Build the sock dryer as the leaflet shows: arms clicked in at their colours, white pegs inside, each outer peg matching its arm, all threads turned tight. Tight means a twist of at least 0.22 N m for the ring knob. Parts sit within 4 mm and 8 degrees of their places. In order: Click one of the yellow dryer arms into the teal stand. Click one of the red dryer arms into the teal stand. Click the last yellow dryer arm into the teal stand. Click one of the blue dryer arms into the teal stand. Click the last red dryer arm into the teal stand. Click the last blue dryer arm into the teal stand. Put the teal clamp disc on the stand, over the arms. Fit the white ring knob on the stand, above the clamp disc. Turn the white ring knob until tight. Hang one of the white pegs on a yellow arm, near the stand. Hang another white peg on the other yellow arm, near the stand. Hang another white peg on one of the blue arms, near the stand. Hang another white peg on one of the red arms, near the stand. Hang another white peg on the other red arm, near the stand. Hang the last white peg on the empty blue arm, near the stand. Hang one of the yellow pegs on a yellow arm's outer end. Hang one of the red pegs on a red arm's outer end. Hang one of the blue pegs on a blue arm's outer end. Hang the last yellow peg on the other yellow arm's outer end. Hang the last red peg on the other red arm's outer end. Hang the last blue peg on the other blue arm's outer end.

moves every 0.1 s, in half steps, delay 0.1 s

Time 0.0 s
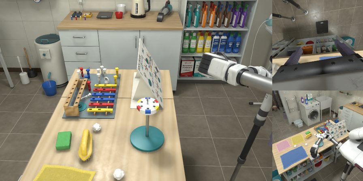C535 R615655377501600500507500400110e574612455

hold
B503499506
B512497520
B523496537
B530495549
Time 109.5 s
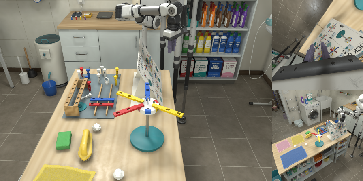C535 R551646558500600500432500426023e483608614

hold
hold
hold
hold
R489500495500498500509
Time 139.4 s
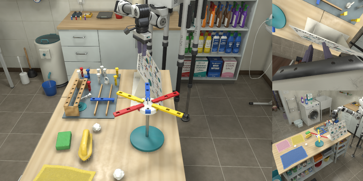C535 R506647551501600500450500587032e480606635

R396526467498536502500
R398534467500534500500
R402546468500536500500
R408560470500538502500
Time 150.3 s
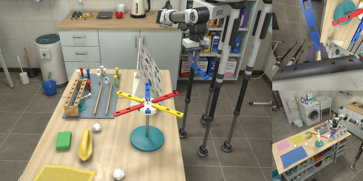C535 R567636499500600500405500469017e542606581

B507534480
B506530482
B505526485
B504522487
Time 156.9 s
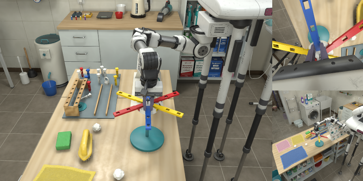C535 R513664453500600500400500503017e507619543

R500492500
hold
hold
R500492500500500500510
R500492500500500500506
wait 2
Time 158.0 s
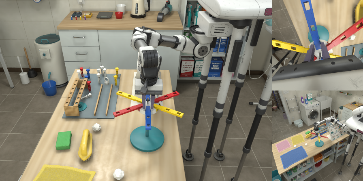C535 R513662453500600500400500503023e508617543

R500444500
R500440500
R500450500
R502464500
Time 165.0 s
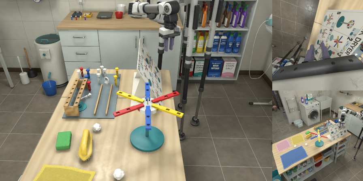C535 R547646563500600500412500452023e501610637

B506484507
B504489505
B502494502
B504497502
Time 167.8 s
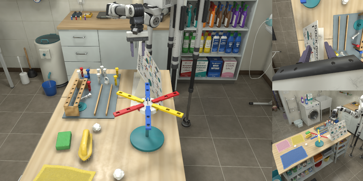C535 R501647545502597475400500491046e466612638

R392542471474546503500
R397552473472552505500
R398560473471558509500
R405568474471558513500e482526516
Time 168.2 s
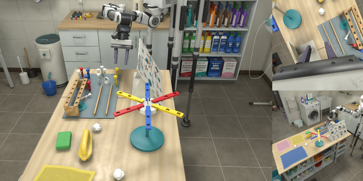C535 R478656538488590459404500529046e458616647

R409574478473556515500
R411580481475554515500
R418580483478552516500
R420584484482552520500
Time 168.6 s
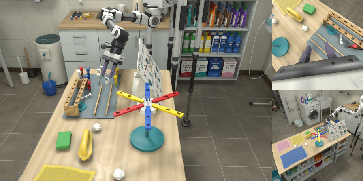C535 R458673534460579454424500566046e455622648

R420584486484550522500
R420584488486550522500
R423582490486550524500
R431578491490546523500
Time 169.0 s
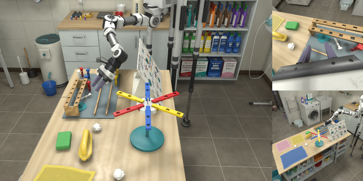C535 R440691531434566466454500589046e459632639

R441572494494540521500
R465556496496524515500
R488538497
R498518500500502502500
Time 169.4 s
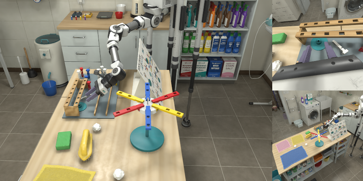C535 R430704529420556480476500597046e468645628

hold
hold
R502500500
hold
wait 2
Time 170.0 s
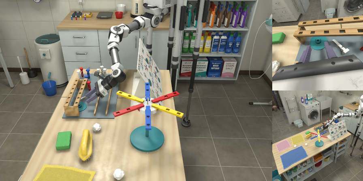C535 R430706530419556480476500597046e469646627

R502498500
hold
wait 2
R492508499
R482514498
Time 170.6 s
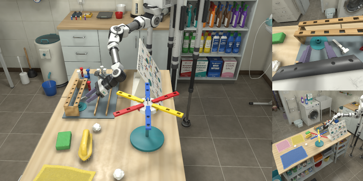C535 R430706530419556480476500597046e469646627

R475518495
R471518495
R473518495
R473518495
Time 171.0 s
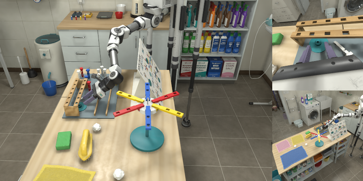C535 R425710529419556481476500597046e470649626

R473516493
R473514493
R477514494
R483512496500500500460
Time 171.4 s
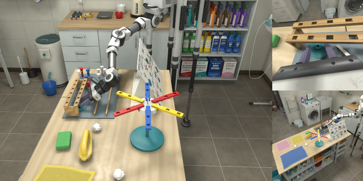C535 R419713527419556481477500597046e472652625

R490506499500500500460
R496502500500500500460
hold
R500500500500500500467
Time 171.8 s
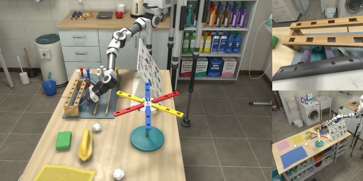C535 R416715527419556481476500597033e473654624

hold
R502498500
R512492503
R523486506
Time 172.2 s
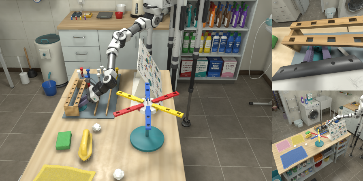C535 R417715527419556481476500597026e473654624

R535476508
R545472509
R549470511
R548468513500500500500
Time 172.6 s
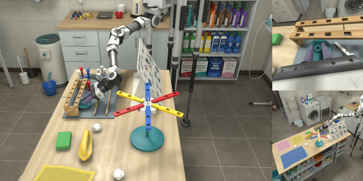C535 R425709529419556480476500597026e470650626

R543464511
R535454508
R521430504
R506404501
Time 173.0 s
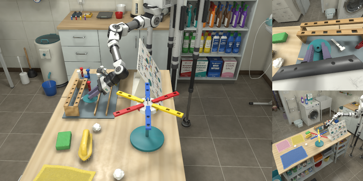C535 R434700531419556480476500597026e467643628

R500390502
R504388502
R519390504e505434508
R535394506500498500500
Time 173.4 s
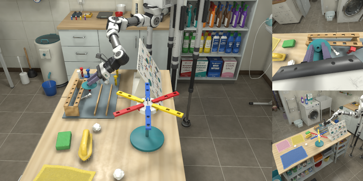C535 R435677531420556480476500597026e466632631

R557406510500490500500
R576420512500484500500
R590436514500480500500
R602452517500480500500
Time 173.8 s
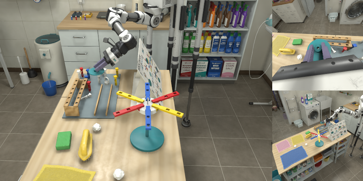C535 R449657534421556473468500595026e466618634

R607460519500480500500
R609464518502480500500
R609466518502480500500
R610468516500478498500
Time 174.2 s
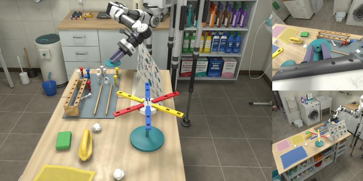C535 R472648538426556461453500588026e467610637

R610468516500476498500e507502491
R611470518500476500500e510508485
R611474518500480500500
R613474520500482500500
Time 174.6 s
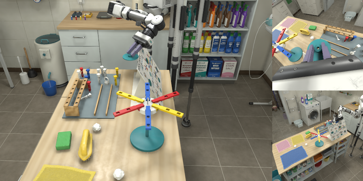C535 R496641542434556449439500579026e469609636

R615480520500482500500
R613488520500484500500
R607496519500484500500
R594498516500484500500
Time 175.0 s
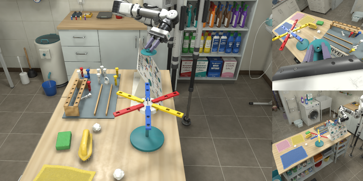C535 R520638547441556441429500571026e477605631

R568500513500488500500
R541502508502492500500
R519504504
hold
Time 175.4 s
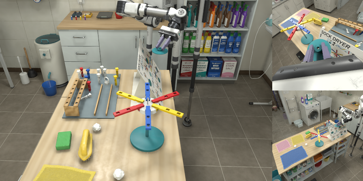C535 R533638549446556437424499565026e483604626

hold
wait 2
B499500500
B490503496
B476507489
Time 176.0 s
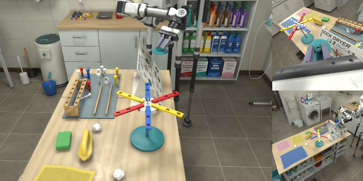C535 R533638549446556437424499565026e484604626

R504496502498500500500 B463510483
B457512481
R502498502 B459511483
B471508488
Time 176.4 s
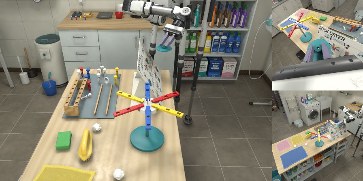C535 R540637558443556439427500568026e492604636

B487504494
B498503498
B500506497
B497512495
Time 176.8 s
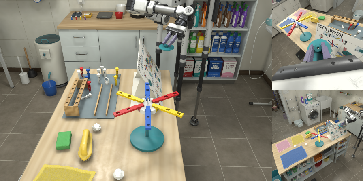C535 R542638561442556440428500570026e498604641

B493518493
B491523491
B489527488
B488531487
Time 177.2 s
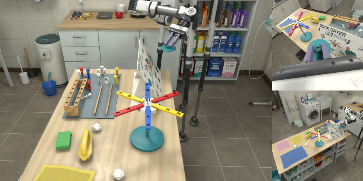C535 R545638557441556441430500571026e502604638

B487534486
B486537484
B485539483
B484541482
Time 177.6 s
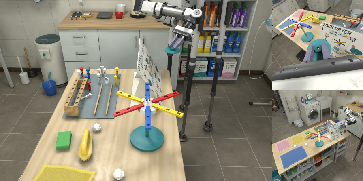C535 R551638550438556445433500574026e511604634

B484543482
B484544482
B484543482
B484542482
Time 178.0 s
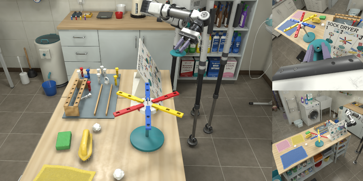C535 R557638541435556448437500578026e521604627

B485540482
B486539483
B487536485
B487533486
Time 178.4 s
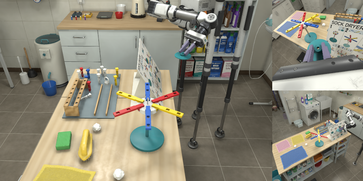C535 R562638533433556452442500581026e531604621

B488529488
B490525489
B492521491
B494516493
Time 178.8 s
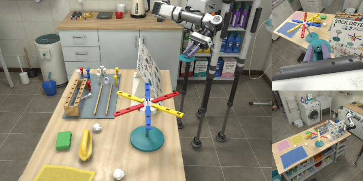C535 R565638527431556454445500583026e538604615

B496511495
B498506498
B500503499
B501504498
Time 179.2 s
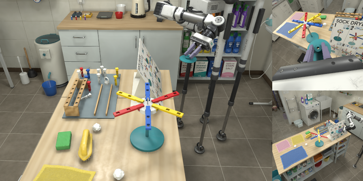C535 R566638525430556455446500584026e541604613

B501509496
B502514494
B503519492
B504524489
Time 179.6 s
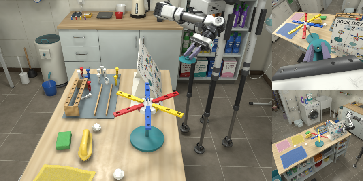C535 R565638522430556456447500585026e540604611

B505528487
B505531486
B506534485
B506537484
